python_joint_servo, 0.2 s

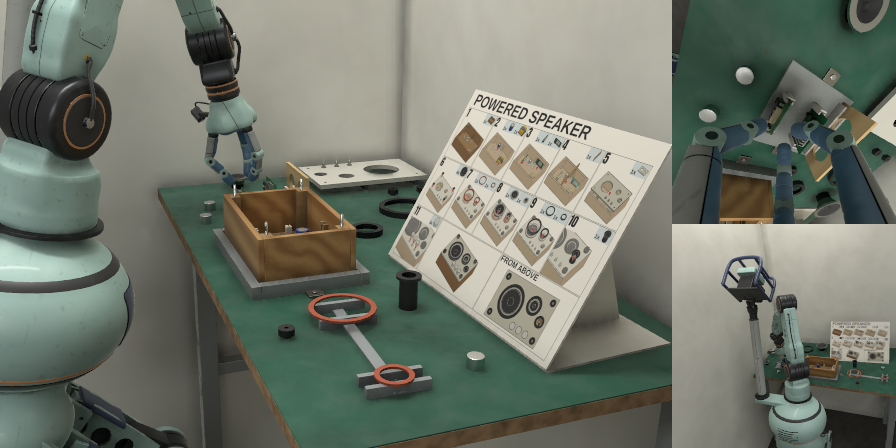R joints -41 9 132 -36 25 72, 294 225 76, 22 0 -98, 98 1 22, 28, tips 0 -30 146, 15 9 147, -15 9 147. Torso joints 209. Base. Camera -62 -1243 481, 33 89 -32, 94 -34 0
arm.servo_j([-0.712, 0.162, 2.308, -0.636, 0.438, 1.254])
arm.gripper.move(0.028)
arm.move_thumb(0.000, -0.030, 0.146)
arm.move_index(0.015, 0.009, 0.147)
arm.move_middle(-0.015, 0.009, 0.147)
torso.move(0.209)
base.move(0.000, 0.000, 0.000)

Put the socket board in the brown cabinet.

arm.servo_j([-0.706, 0.184, 2.307, -0.661, 0.416, 1.283])
arm.gripper.move(0.027)
